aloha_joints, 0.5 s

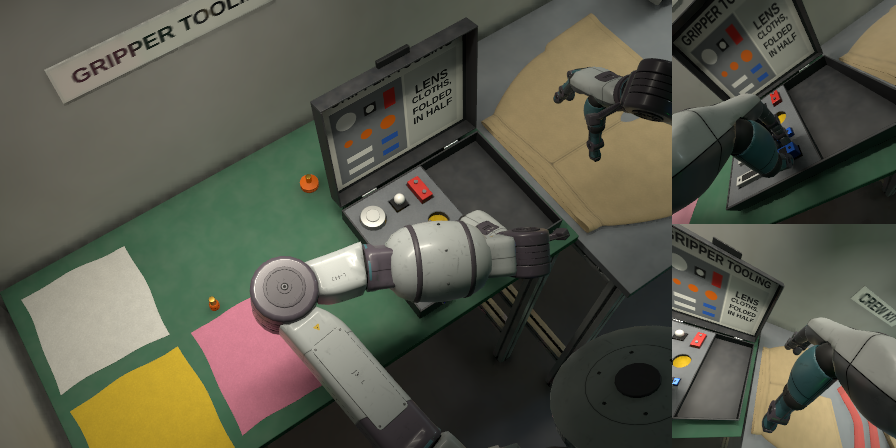R joints 144 52 -71 111 -100 97 -124, 705 -202 328, 0 0 -100, 100 0 0, 119, tips 21 -14 152, 30 130 154, 6 130 155. L joints 138 31 -95 130 63 -102 114, 619 8 70, 4 3 -100, -95 -32 -5, 13, tips 21 -41 153, 30 -74 155, 6 -75 154. Torso joints 283. Base. Camera -17 433 1490, 48 -10 -87, -27 -96 -4
[2.410, 0.539, -1.662, 2.262, 1.101, -1.788, 1.989, 0.11, 0.021, -0.041, 0.153, 0.030, -0.074, 0.155, 0.006, -0.075, 0.154, 2.509, 0.910, -1.248, 1.937, -1.743, 1.693, -2.158, 1.00, 0.021, -0.014, 0.152, 0.030, 0.130, 0.154, 0.006, 0.130, 0.155, 0.283, 0.000, 0.000, 0.000]

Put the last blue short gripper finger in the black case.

[2.412, 0.538, -1.691, 2.266, 1.089, -1.768, 2.001, 0.00, 0.023, -0.053, 0.150, 0.030, -0.066, 0.152, 0.006, -0.071, 0.152, 2.508, 0.910, -1.248, 1.938, -1.744, 1.692, -2.158, 1.00, 0.021, -0.014, 0.152, 0.030, 0.130, 0.154, 0.006, 0.130, 0.155, 0.283, 0.000, 0.000, 0.000]
